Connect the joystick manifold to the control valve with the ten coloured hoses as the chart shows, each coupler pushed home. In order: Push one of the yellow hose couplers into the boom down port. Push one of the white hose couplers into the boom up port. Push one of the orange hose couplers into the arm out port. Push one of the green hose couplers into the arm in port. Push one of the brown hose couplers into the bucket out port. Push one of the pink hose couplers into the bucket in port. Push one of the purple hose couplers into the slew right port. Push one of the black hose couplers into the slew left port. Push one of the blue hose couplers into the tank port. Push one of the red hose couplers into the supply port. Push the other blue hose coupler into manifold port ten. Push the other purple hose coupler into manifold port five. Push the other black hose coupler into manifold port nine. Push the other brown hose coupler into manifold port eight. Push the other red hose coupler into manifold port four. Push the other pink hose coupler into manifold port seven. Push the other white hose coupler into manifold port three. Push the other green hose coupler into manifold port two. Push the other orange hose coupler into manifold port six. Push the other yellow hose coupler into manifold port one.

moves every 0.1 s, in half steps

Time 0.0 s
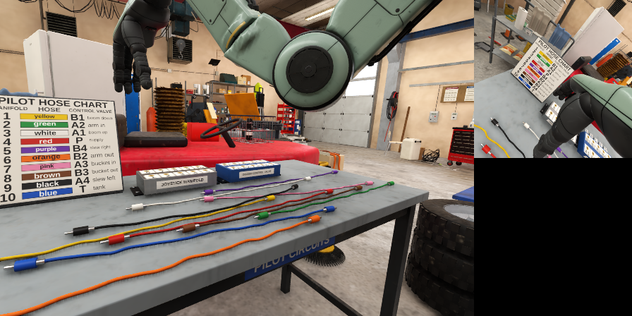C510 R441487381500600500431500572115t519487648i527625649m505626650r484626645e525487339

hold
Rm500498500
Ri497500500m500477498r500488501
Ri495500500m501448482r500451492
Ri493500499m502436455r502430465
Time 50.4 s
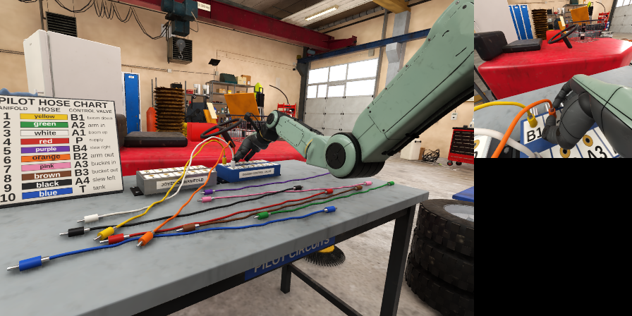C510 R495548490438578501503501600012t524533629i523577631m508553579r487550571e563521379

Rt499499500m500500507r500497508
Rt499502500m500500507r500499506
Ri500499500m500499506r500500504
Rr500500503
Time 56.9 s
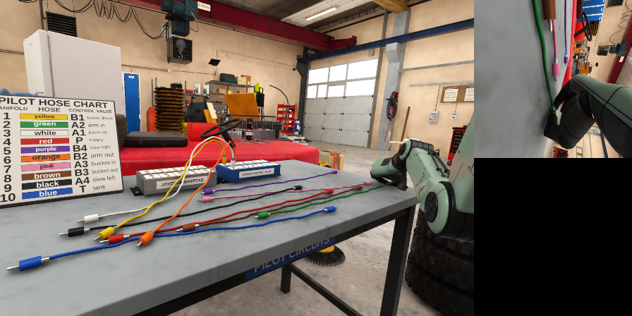C510 R651563477565562545446496584003t522539628i524570630m508553588r487548578e601540350

Rm500500496r500500496
Rt503521489i504480488m500500496r500500497
Rm500500496r500500497
Ri504479488m500500496r500501497
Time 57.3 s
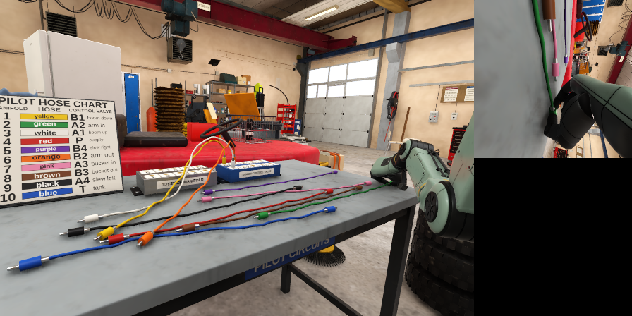C510 R651562477565562545446496584002t522540628i525570630m508553582r487548573e601540350

Rm500500496r500501497
hold
Rm500500497r500501497
hold
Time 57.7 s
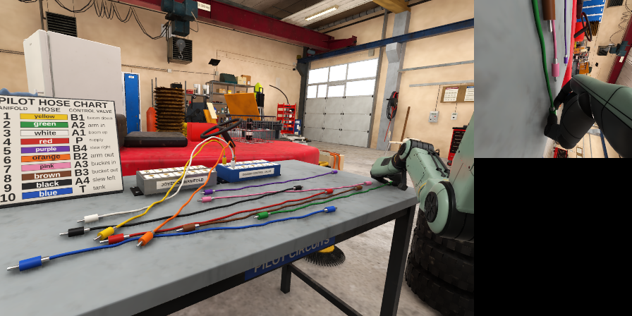C510 R651562477565562545445496584002t522540628i524569631m508553578r487550570e601540350

Rm500501498r500501498
hold
Rm500501499r500502499
R500502500
R500496500
R498488501
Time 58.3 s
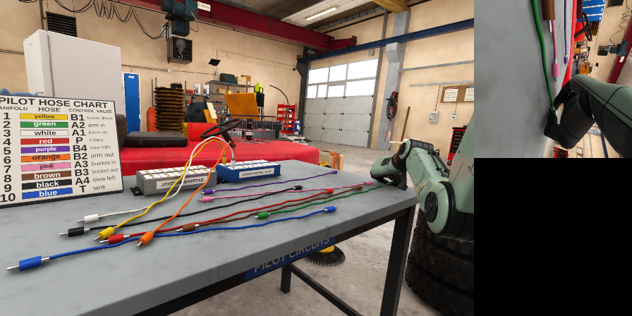C510 R651562477565562545445497584003t522540628i524569631m508554576r486552568e601540350

R487470501499502503500t502518490i504483489m500500499r500500499
R471458499497504508500t502514493i503487492m500501498r500501498
R445458499496506517500t501509496i502490495
R420462501494508526500
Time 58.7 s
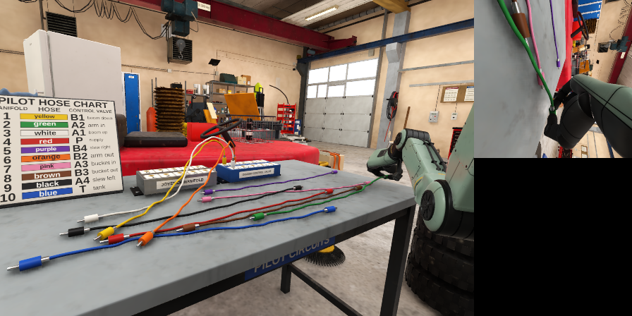C510 R644555477561567542448494585003t522540628i525569631m508555574r486553566e600540352

R401468503490508533500t501512494i501488493m500499501r500499501
R389474504489510535500t502514493i503486492
R383478501488512538500t502516492i503484491
R382478502488510538500t502518491i503483489
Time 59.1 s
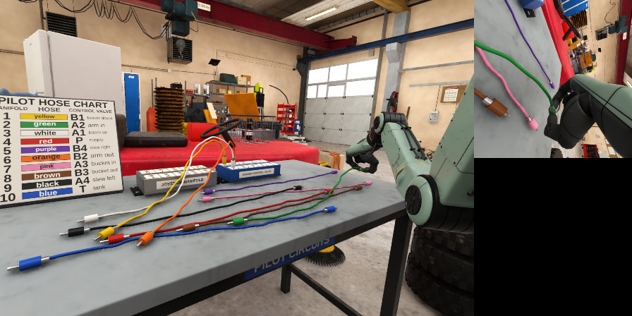C510 R620550477544584532457489590002t522540628i529568631m508554575r487552567e595538357

R383476501490510537500t503520489i500481487
R383478501488510538500t504521489i499481486
R383480501488510540500i502480486
R385480501488510540500
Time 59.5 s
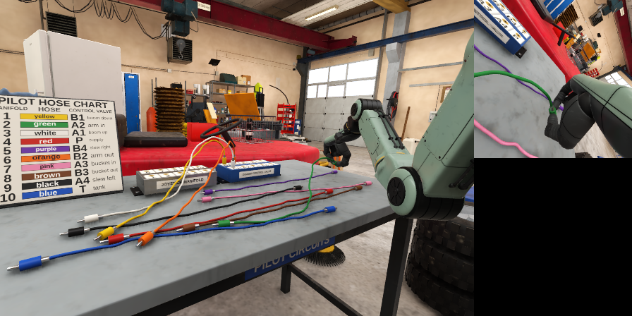C510 R592545477520595522468486594002t522540629i525569631m508554575r487552567e590536363

R385480501490510537500
R386480502490510537500
R385482501488510538500
R385480501488510540500
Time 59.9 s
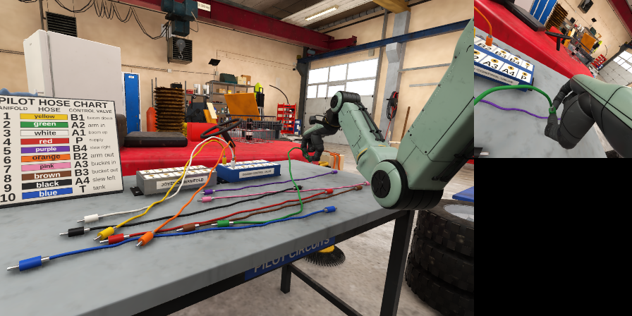C510 R565541477494599512481487597002t522540629i525569631m508554575r487552567e584533368

R385482501490510539500
R387482500490510537500
R387484500490510537500
R385486501490510539500
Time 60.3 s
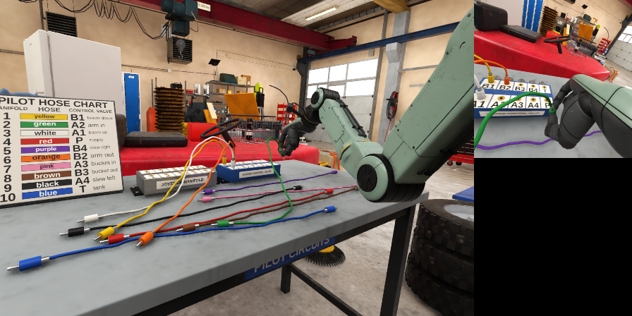C510 R538537476467594506492491599002t522540629i525569631m508554575r487552567e577531370

R387484500490510539500
R391488498491510536500
R406500498493508529500
R424512500495506524500
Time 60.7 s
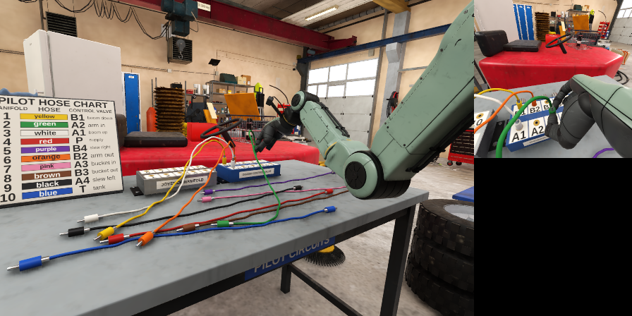C510 R513535476444583502500498600002t522540629i525569631m508554575r487552567e571529371

R446526501498506516500
R468534501499504507500
R485530500
R493522499t504520489i503481487
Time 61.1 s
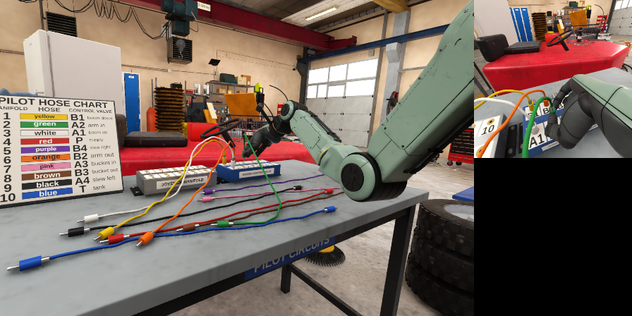C510 R504541476438578502503500600002t522540629i525569631m508554575r487552567e568530369

R497512499t504516492i502485490m500501499r500501499
Rt503511494i501489493
Rt503509496i499490494
hold
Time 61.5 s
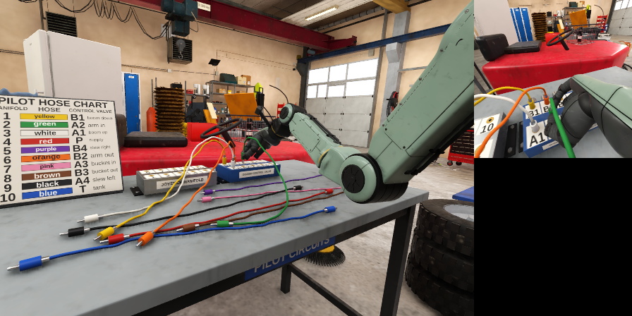C510 R504542476438578503503499600003t522540628i526569631m508555574r486553566e568531368

Ri501491495m500499501r500499501
hold
hold
hold
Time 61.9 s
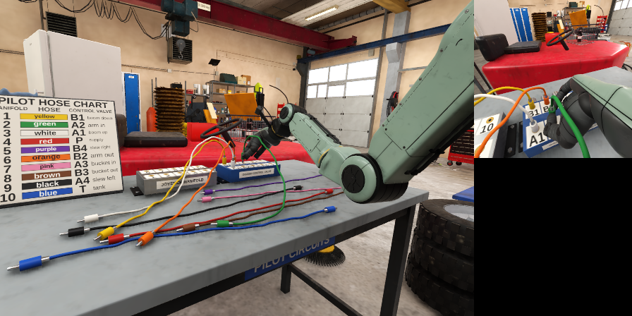C510 R504542476438578503503499600003t524540629i526569631m508554575r487552567e568531368

hold
hold
hold
hold
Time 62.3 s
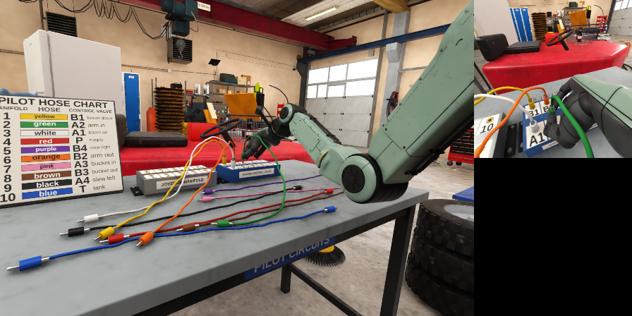C510 R504542476438578503503499600003t524540629i526569631m508554575r487552567e568531368

hold
hold
hold
hold
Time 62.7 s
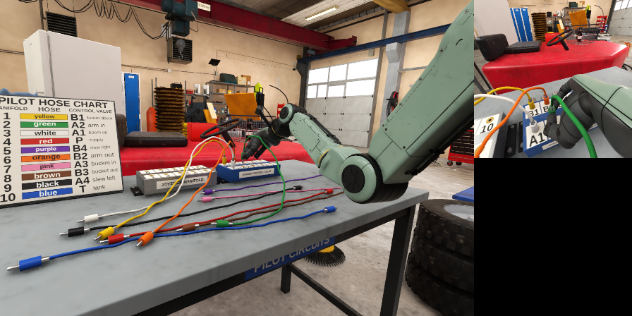C510 R504542476438578503503499600003t524540629i526569631m508554575r487552567e568531368

R500506500
R500514500
R500518500
R500518500
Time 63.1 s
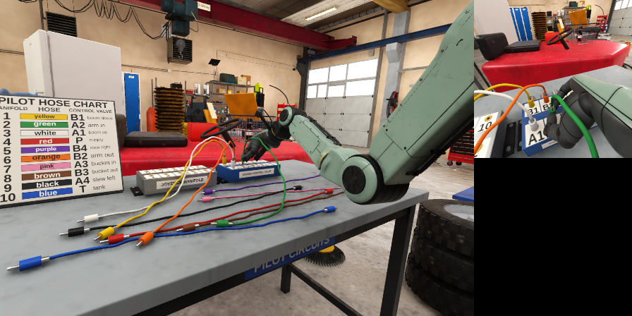C510 R504545476438578502503500600003t524540629i526569631m508554575r487552567e569531368

R499516498
R499512498
R499512498t501512495i501489494
Rt501514493i501487492
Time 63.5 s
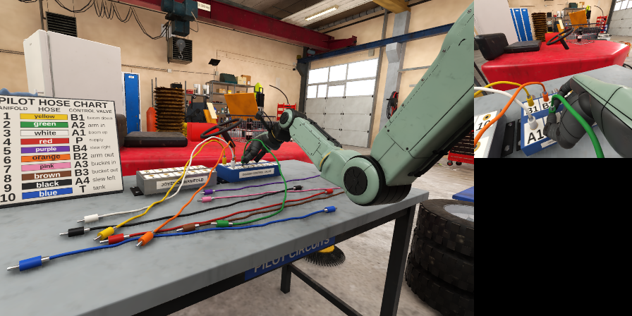C510 R504546476438578503503499600003t524540628i526569630m508554575r487552567e569531367

Rt500518492i502484491
R499512498t501520490i503482489
R499510498t501523488i504479487
R499500498
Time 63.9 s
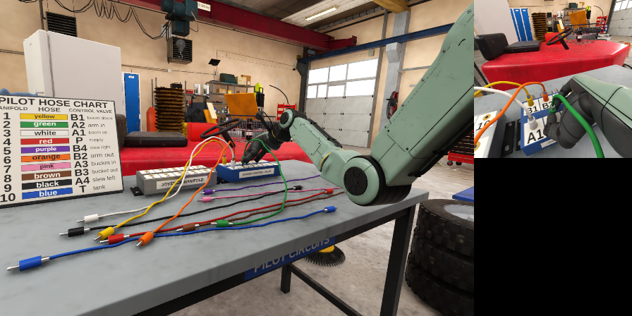C510 R504546476438578503503499600002t524540628i525569630m508554575r487552567e569532367

R497488499i504479487
R500488500t502521489
R506494500t502517491i503483490m500501499r500501499
R506502500t501513494i503486493
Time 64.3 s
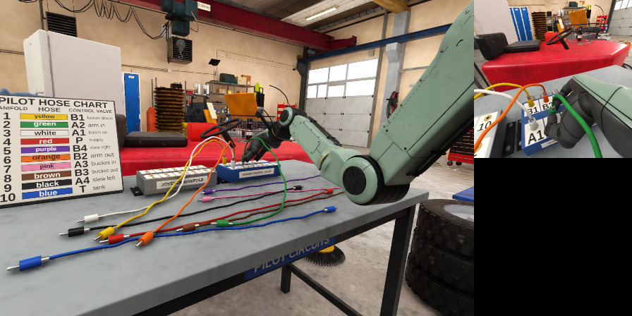C510 R505545476438578503503499600002t522540629i524569631m508554575r487552567e569531367

R503508501t501511495i502488494
R500512500
R500512500m500499501r500499501
hold
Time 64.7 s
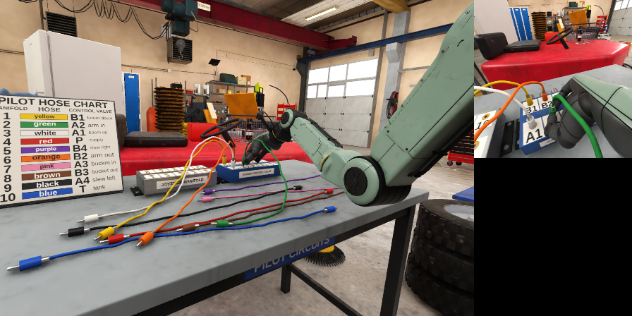C510 R505546476438578503503499600003t522540629i524569631m508555574r487552566e569532367

Rt502514493i503486492
Rt501516492i503484491
Rt502519491i504482490
Rt502521490i502481488
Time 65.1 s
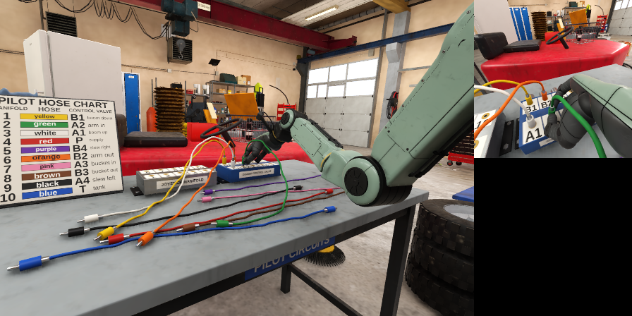C510 R505547476438578503503499600002t522540629i528568632m508554575r487552567e569532367

Rt503523488i501479486
R498506501t503524487i504477485
R498508501
R496510502
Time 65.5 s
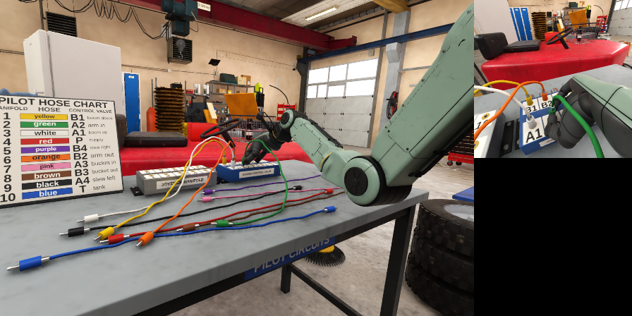C510 R505547476438578503503499600002t522540629i525568632m508554575r487552567e569532367

R496514502
R496516502
hold
hold
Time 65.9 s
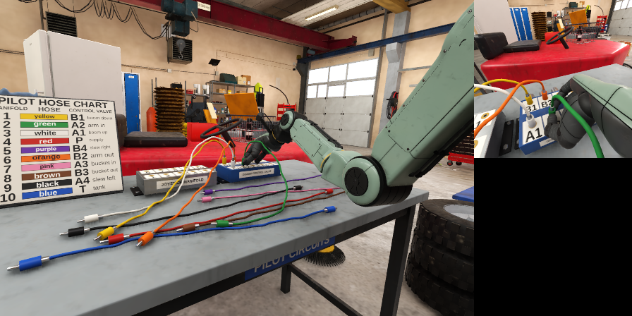C510 R505547476438578503503499600002t522540629i525568632m508554575r487552567e569532367

R494516500
R494522500498500501500t503525486i504477484
R494524500i504476484
R494526500t503526486
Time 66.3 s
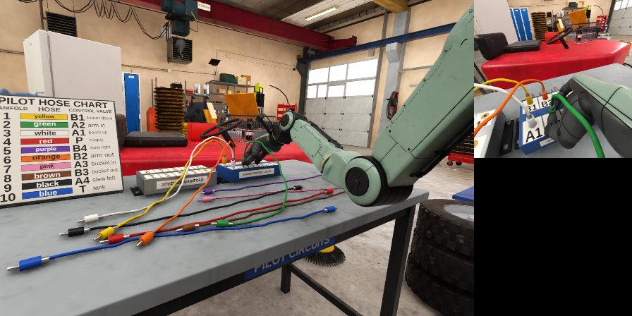C510 R505548476437578503504499600002t522540629i525568631m508554575r487552567e569532367

R494528500
R494530500
R494532500
R494532500
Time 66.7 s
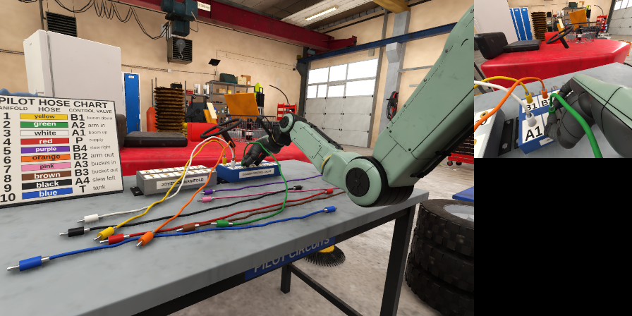C510 R504549476437578503503499600002t523539629i525568631m508554575r487552567e569532366

hold
hold
R496516500
R496508502
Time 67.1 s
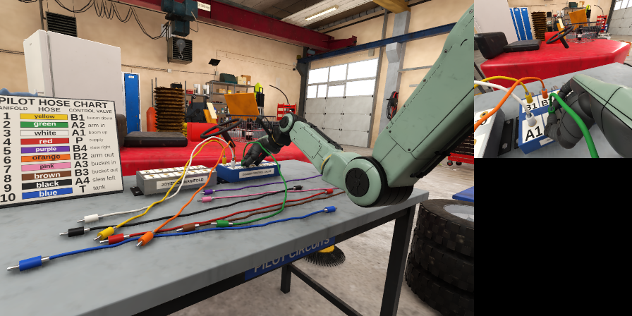C510 R504549476438578503503499600002t523540629i525568631m508554575r487552567e569532366

R496500502
R498494501
R498492501
hold
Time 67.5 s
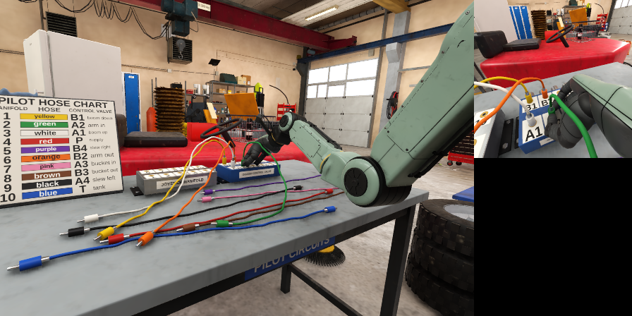C510 R505549476438578502503500600002t522540630i525568632m508554575r487552567e569532367

hold
R496494502t502514493i502487492
Rt501500500i500499500
Rt500499500i501500500
Ri501501500
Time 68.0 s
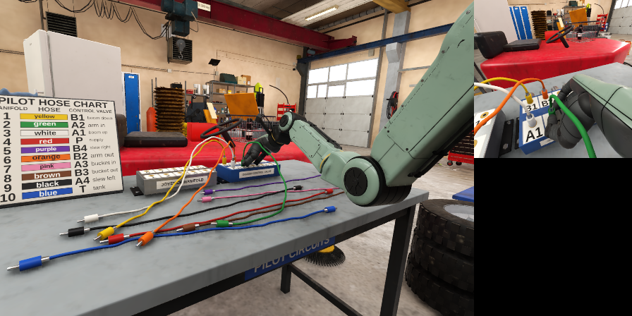C510 R504549476438578502503500600004t521538630i524569633m508554575r487552567e569532367

Rt501500499i500501499
Rt501499499i500501499
Rt501496499i499505499m500500501r500500501
Rt501493499i498510499m500499506r500498506
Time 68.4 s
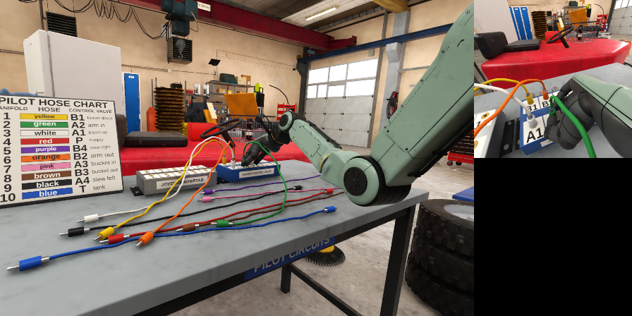C510 R504548477438578502503500600007t522536630i525571632m508554575r487552567e569532367

Ri499508499m500498509r500497508
Rt500499499i499504499m500498509r500497508
Rt500503500m499500507r500499506
Rt500504500i500499500m499501505r500500504
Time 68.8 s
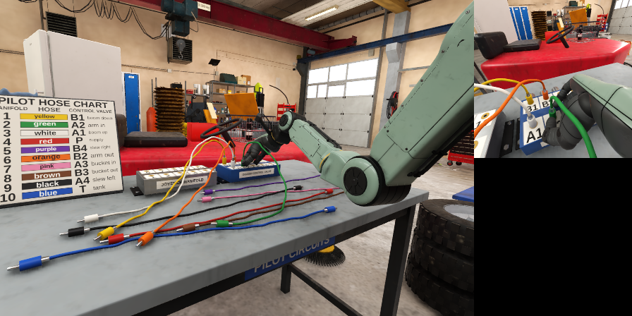C510 R504548477438578502503500600014t522532629i523578630m508552586r487548577e569532367

Rr500500503
Rm500500502
hold
hold
R506496500
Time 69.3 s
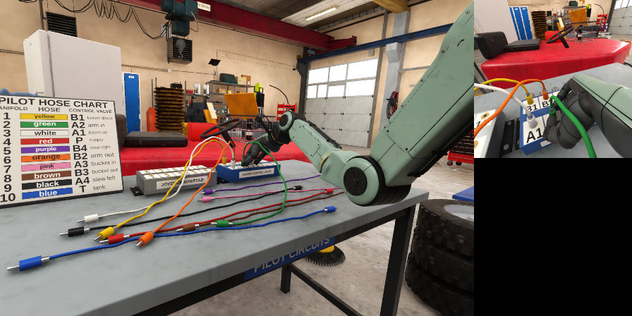C510 R504548477438578502503500600011t522535629i523578631m508552589r487548580e569532367

R516488497
R532476498499498498500
R549470497500498496500
R570468496505494487500
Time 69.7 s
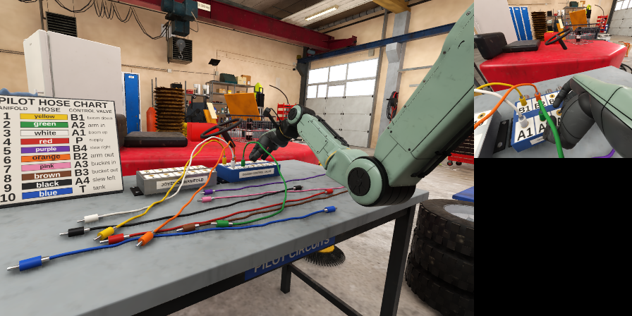C510 R513543476440580502502499600011t522535629i523578631m508552589r487548580e571532367

R586474492506490478500
R599484489508488468500
R609498485512486460500
R612504483512484456500
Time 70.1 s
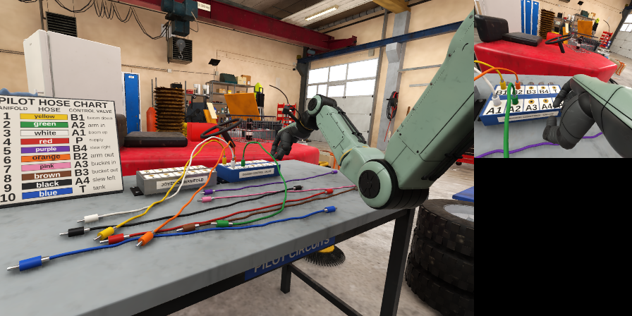C510 R537541473462592505492492599011t522535629i523578631m508552589r487548580e577533367

R614506482512482456500
R614508482512482456500
R614510482511482454500
R614510482511484454500
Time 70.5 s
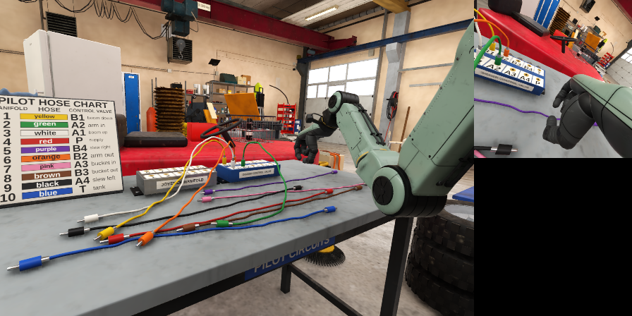C510 R563543469493599511475488596011t522535629i523578631m508552589r487548580e583536363

R614510482512484456500
R613512480512482456500
R613512480514484455500
R614512482514484455500
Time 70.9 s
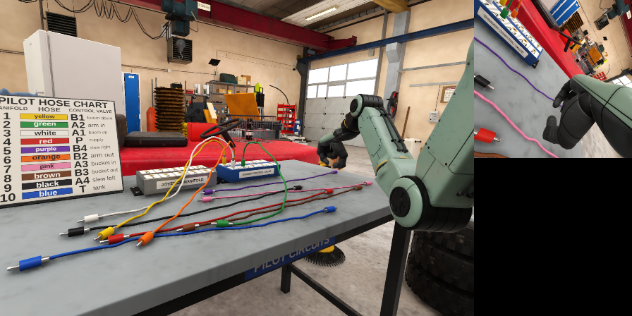C510 R590545466523595523459489591011t522535629i523578631m508552589r487548580e588539356

R613512480512484456500
R605512482511486459500
R591512485510488463500
R565508490508492473500
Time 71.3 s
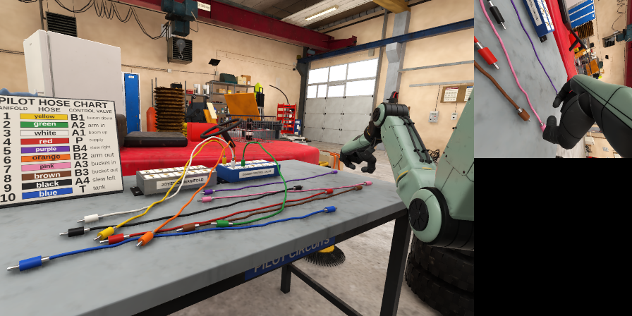C510 R613547462546582534447495585011t522535629i523578631m508552589r487548580e592542347

R541506494504494483500
R520502496
R506500498501500497500
R500500500
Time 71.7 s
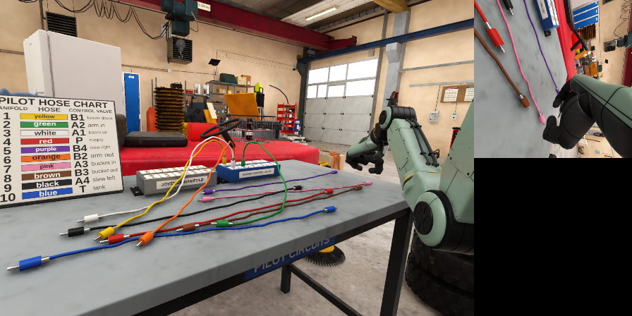C510 R617547462550579536445497584011t522535629i523578631m508552589r487548580e593543345

hold
R497502499
R492510497504500494500
R484518492508500488500
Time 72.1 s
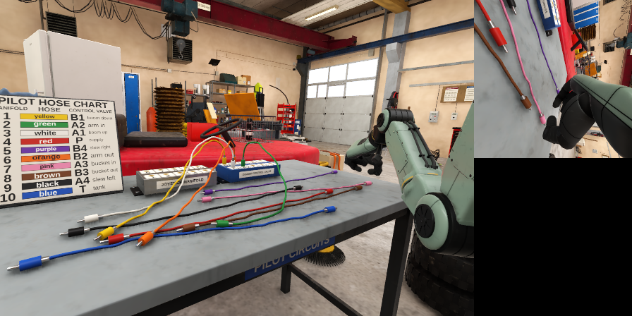C510 R616549461552577537445497584011t522535629i523578631m508552589r487548580e592543343

R473532483512500482500
R467544479516498476500
R471546482515498479500
R479542487511498485500
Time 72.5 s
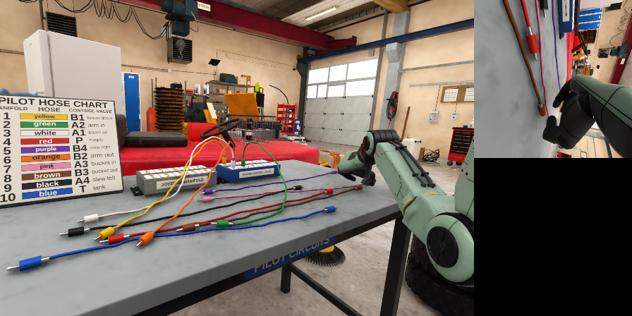C510 R610557458563564545444497583011t522535629i523578631m508552589r487548580e588547329

R491536493
R497528497501500497500
R500518500
R500514500
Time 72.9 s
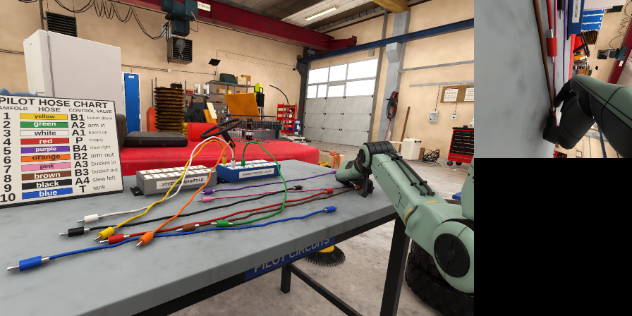C510 R610563457564561546444497583011t522535629i523578631m508552589r487548580e587547325

hold
hold
Rt501500500i500498500
R500504500t501504500i501495500
hold
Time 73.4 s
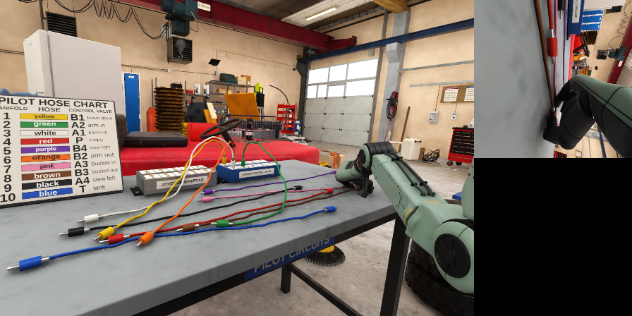C510 R610563457564561546444497583010t521536629i523577631m508552589r487548580e587547325

Ri501495500
R501504497t500502500i500494500
Rt500502500
Ri501494499
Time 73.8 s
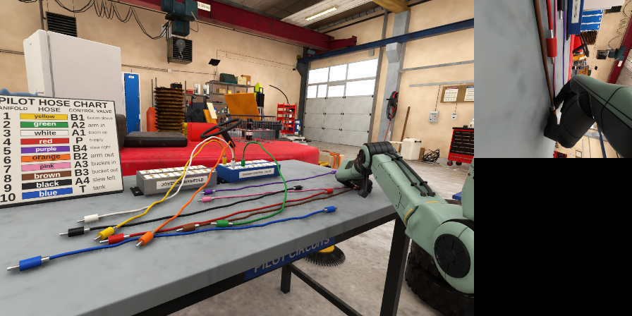C510 R609562457564561546444496583004t522539629i524573632m508552589r487548580e587547325

Rt500499500i500498499
Rt501506497i502490495m500500499r500500499
Rt502515492i503483490m500500496r500500496
Rt503522488i505478486
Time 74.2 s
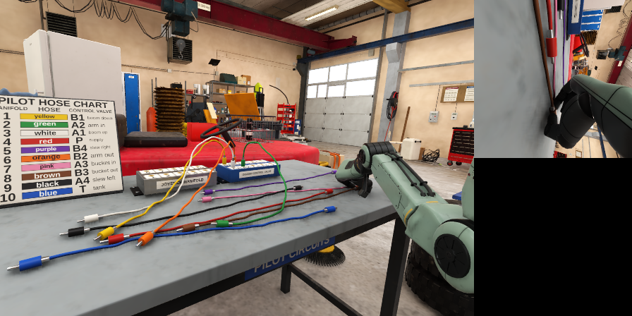C510 R609562457564561546444496583002t522540628i524570631m508552588r487548578e587547325

Rm500500496r500500496
R502504499m500500496r500500497
R502502499i505478487m500500496r500500497
R502494499m500500496r500501497
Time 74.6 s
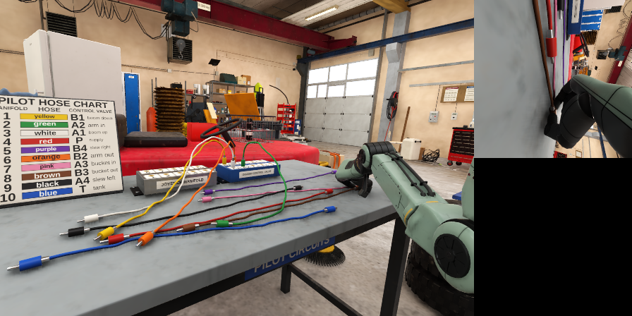C510 R609562457564561546444497583001t523541628i524570631m508552582r487548574e587547325

R496484502499500503500m500500496r500501497
R487468505499502507500m500500496r500501497
R471458512495504513500t502517491i504482489m500500497r500501497
R447454523492508523500t501513494i503486493m500500497r500501497
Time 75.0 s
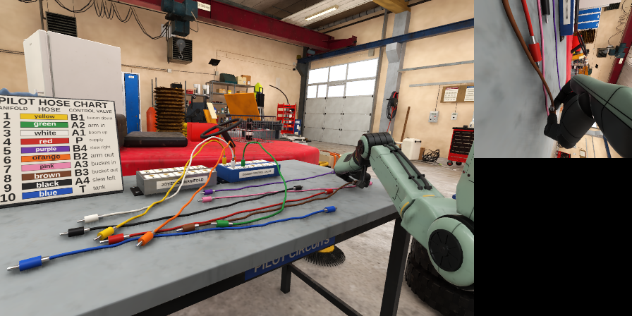C510 R606556459561566544445495584001t523540629i524570631m508552577r487550570e587547329

R424460532490510533500t501511495i502488494m500501498r500501497
R409466541487512540500r500501498
R401470544484514546500t501513494i502486492m500502499r500502499
R397472543485514547500t502515493i503484491m500501500
